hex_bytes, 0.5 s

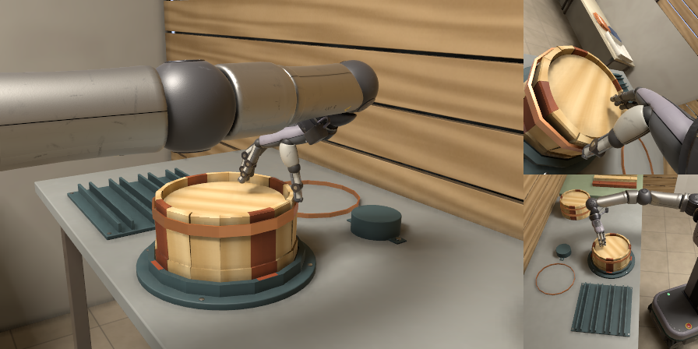R 13 258 786, -13 99 8, -83 -15 53, 81, tips 13 -11 103, 17 88 105, 3 90 105, -10 90 102. Base. Camera 380, 0 29 96, 100 0 0

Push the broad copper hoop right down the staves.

9A47BD7278A47E6877000800800800800800800800800800800800800800800800
